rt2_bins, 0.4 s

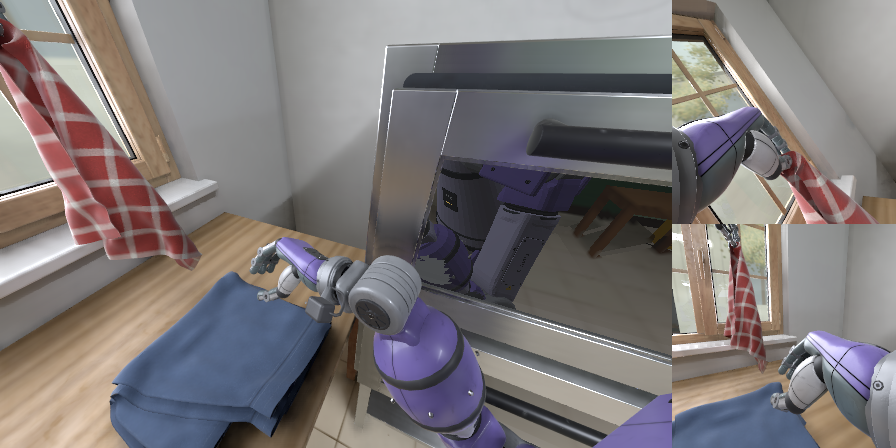R 475 -1 980, 29 67 -68, 91 3 42, 31, tips 15 24 124, 21 69 125, 4 70 125, -12 71 121. L 671 240 1326, 62 -6 -79, -78 8 -62, 0, tips 16 -44 121, 19 -58 125, 4 -59 124, -12 -53 122. Base. Head -20 34. Camera 185 -31 1277, 77 -28 -56, -34 -94 0

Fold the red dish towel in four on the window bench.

0 128 128 128 128 128 128 174 128 128 128 128 128 128 128 128 128 128 128 128 99 156 132 129 125 142 255 128 128 128 128 128 128 128 128 128 128 128 128 128 128 128 128 128
